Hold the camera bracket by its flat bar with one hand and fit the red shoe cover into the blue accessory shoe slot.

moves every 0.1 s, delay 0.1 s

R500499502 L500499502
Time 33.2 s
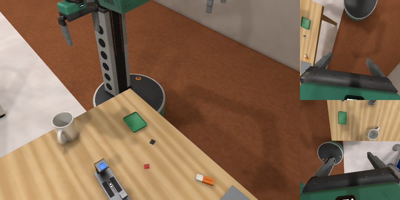C545 R443606431500600500438500421110e363532476 L564598478500600500563500578110e589557568

R500499501
R499499497500501499500
R498499490499502497500e496510494
R496499482499503495500e493517492
R495501475500504494500e493522488
R494503469500505493500e492527485
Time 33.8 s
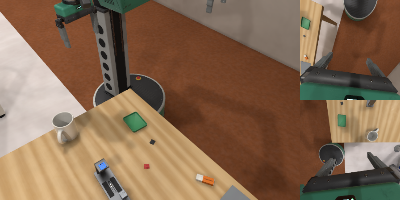C545 R443606426504600499436502423110e362536475 L564598478500600500563500578110e589557568

R492506463499506492500e492533483
R491510458500507492500e493538480
R490515454500507492500e497543476
R491520451501507492500e500546474
R494526450501507493500e506548471
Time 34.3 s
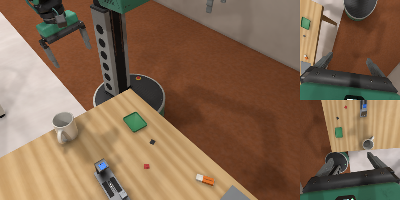C545 R439611404519598499429513431110e358554466 L564598478500600500563500578110e589557568

R497531450501506494500e512548469
R501535451502505495500e519547467
R507538453502505497500e526545465
R513539455502504499500e533540465
R519536457502503500500e540534465
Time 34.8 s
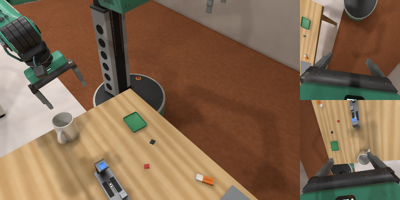C545 R439629376529596501424524440110e365579450 L564598478500600500563500578110e589557568

R522533461501502502500e544528466
R525527464500501504500e547521469
R528519467499500505500e551512471
R529509470498499506500e552506475
R528502473497499507500e552501478
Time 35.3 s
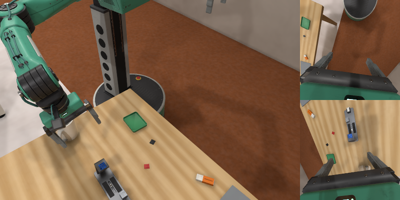C545 R452646355525597503421522442110e389592433 L564598478500600500563500578110e589557568

R526496476496499507500e549496482
R523490478495499507500e546494486
R519485481495500506500e541491489
R516484485496500506500e538489492
R513483487496500505500e533490494
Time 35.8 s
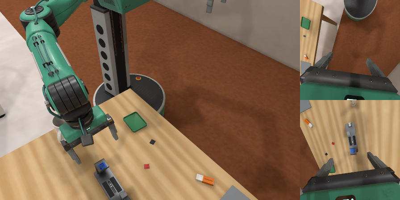C545 R465644341513599498421509440110e413589425 L564598478500600500563500578110e589556568

R510483491496500504500e527491496
R506486494497500503500
R504491497498500502500
hold
R500498502
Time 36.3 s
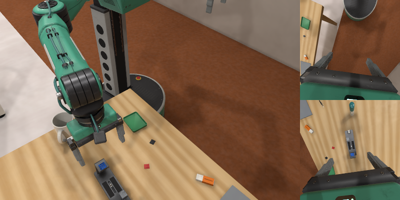C545 R470637336507599492420501440110e424585424 L564598478500600500563500578110e589556568

hold
hold
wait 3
R500497504
R499497505
hold
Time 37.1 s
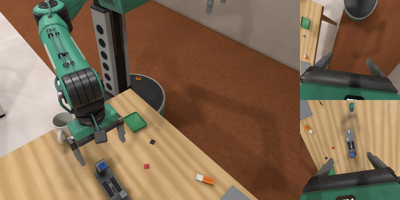C545 R470637336507599492420500440110e424585424 L564598478500600500563500578110e589556568

hold
hold
R500500502 L500500502
R500505502e507506499 L500505502e499508497
R500512502e506514499 L500514502e499516497
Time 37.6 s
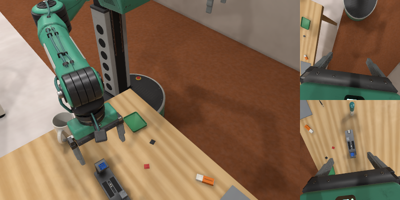C545 R470637336507599492420501440110e423585424 L564599478500600500563500578110e589557568

R500520502e506521499 L500521501e499522497
R500523502e506523499 L500524501e499523497
R500521502e506522499 L499522501e499522498
R500517502e506520499 L499518502e499521498
R499516502e506519499 L500516502e499520498
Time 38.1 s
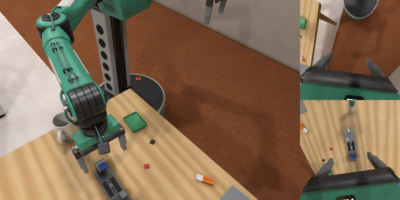C545 R470649336507599492420501440110e423595424 L564610478500600500563500578110e590567568

R499514502e506518499 L500515502e498518498
R500508502e506515499 L500509502e497515498
hold
hold
hold
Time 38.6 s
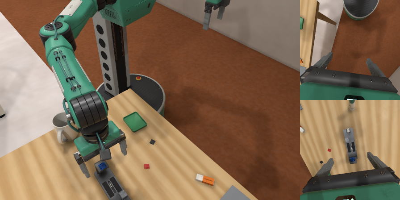C545 R470654336507599492420500440110e423602424 L564616478500600500563500578110e589574568

hold
R500501502500500500488 L500501501499499500500
R499509502 L497504499498494502500
R499519502499500501487 L494507498496488504494
R499529502 L491511495493482507500
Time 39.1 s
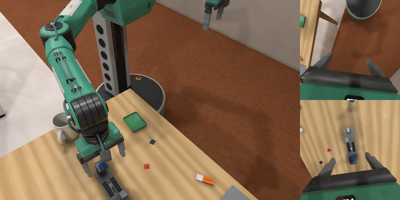C545 R470657336507599492420500440088e423603424 L563617478498600498558503582110e590575568

R499535502 L489515494492477510496
R500536501 L488516493493475511500
R501534501 L488515493493475512496
R500527501 L488515493494475513500
R500520501 L489514494495477513500
